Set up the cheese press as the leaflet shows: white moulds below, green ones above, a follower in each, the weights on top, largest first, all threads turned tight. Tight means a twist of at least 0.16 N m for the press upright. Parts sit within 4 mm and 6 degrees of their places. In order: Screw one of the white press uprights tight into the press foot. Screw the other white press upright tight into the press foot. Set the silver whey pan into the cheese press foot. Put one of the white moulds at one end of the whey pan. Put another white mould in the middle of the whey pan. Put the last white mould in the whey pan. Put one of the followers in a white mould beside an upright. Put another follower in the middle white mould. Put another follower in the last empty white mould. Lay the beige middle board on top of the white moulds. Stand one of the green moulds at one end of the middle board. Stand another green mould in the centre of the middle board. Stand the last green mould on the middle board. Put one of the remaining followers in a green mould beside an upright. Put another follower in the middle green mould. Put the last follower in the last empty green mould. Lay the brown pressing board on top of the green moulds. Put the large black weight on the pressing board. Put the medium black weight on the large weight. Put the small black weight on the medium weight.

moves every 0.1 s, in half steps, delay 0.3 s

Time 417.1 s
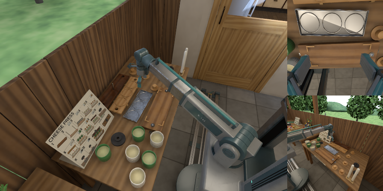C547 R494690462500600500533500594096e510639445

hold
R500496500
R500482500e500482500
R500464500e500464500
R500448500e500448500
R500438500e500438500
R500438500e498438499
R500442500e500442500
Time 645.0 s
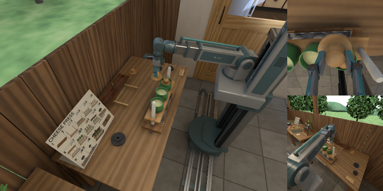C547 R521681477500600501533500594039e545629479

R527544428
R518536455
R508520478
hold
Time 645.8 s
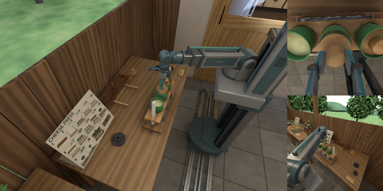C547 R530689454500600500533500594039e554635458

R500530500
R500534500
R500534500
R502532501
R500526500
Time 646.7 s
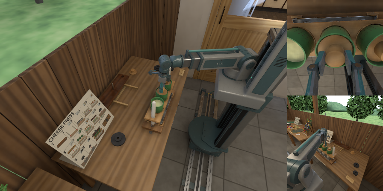C547 R530698454500600500533500594039e554642458

hold
hold
hold
hold
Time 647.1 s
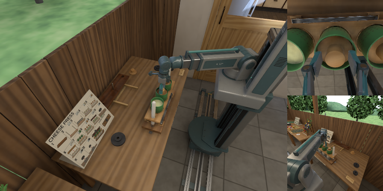C547 R530699454500600500533500594054e554643458

R500486500
R499466502
R495436509
R489418522500500500503
R473428550
R456456578
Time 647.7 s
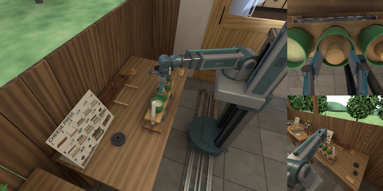C547 R530696454500600500533500594054e554642458

R444494599
R441524608
R440542609
R440548609
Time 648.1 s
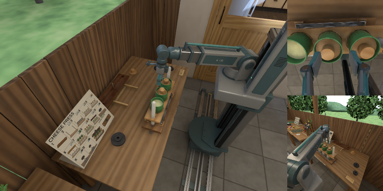C547 R526685461500600500533500594057e550632465

R440550609
R441550608
R441552608
R441552608
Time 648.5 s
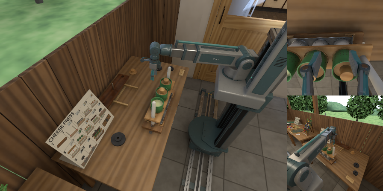C547 R514691483500600499533501594057e540636480

R441554608
R443554606
R443554606
R443554606
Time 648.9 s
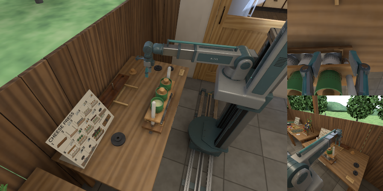C547 R503701502500600499533500594057e529644497

R443554606
R443554606
R441556605
R441556605
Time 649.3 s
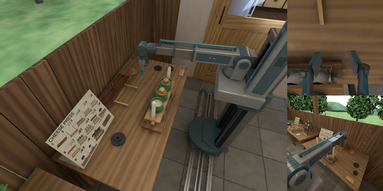C547 R493711521500600499533500594057e518652513

R441556605
R441556605
R441556605
R440556604
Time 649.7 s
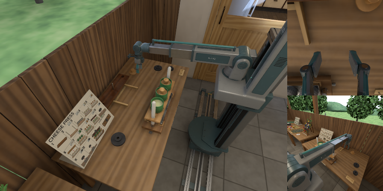C547 R482721540500600500533500594057e507661530

R442554601
R447550592
R460542574
R473528550
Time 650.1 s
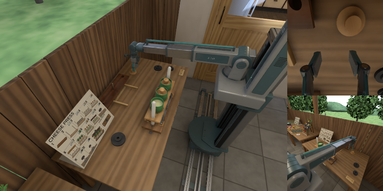C547 R471731559500600500533500594057e496670547

R486514525
hold
hold
R500500500
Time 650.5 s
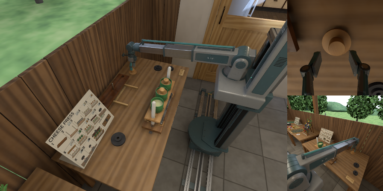C547 R465738571500600500533500594057e487677560

hold
R500502500
R500508500
R500516500
R500528500
R500538500
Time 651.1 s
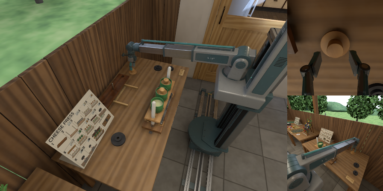C547 R464738572500600500533500594057e487677561

R500536500
R500528500
R500516500
hold
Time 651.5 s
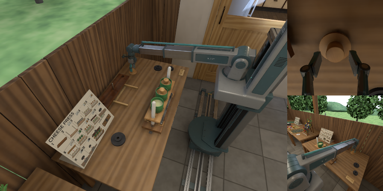C547 R464743572500600500533500594057e487681561

hold
R500500500500500500460
R500500500500500500460
R500500500500500500460
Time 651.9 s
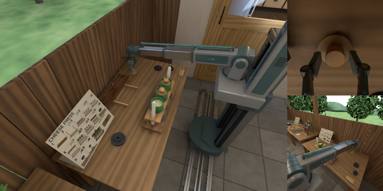C547 R464746572500600500533500594057e486684561

R500500500500500500460
R500500500500500500461
hold
hold
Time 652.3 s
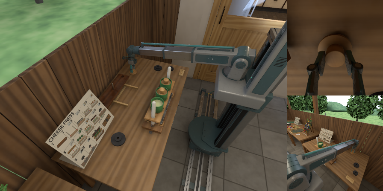C547 R464746572500600500533500594039e486685561

hold
R501488496
R505472485500498500500
R512454458500496500500
R522444429500492500500
R528438406500490500500
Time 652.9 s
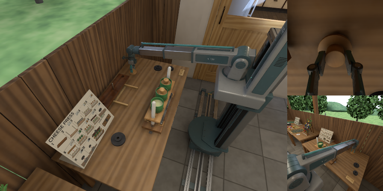C547 R464745571500600500533500594039e486684561

R532438393500488500500
R533440388500488500500
R534442384500488500500
R535442385500488500500
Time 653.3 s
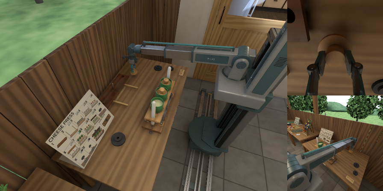C547 R467737561500600500529500596039e490676551

R535442385500488500500
R534442387498488499500
R537444387498488499500
R536442388498488499500
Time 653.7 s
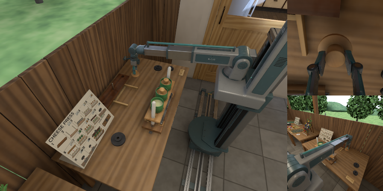C547 R474725538500600501521499598039e497667533

R537440387500490500500
R537440387500490500500
R539440388499488502500
R540442389497488500500
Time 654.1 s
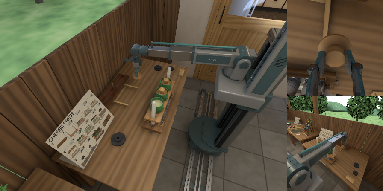C547 R481714518500600501514499599039e504657515

R540442389498488499500
R541442388498488499500
R541444388500488500500
R544448388500488500500
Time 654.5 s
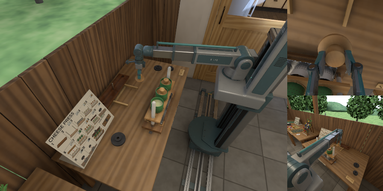C547 R488704498500600500507500600039e512648497

R545452386500488500500
R548458383498488499500
R551464383498488499500
R554472383498490499500
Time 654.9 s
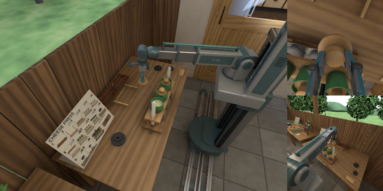C547 R495694478500600501500499600039e519640480

R557480382498488499500
R561490383497488500500
R562498385497488500500
R561504389500490500500
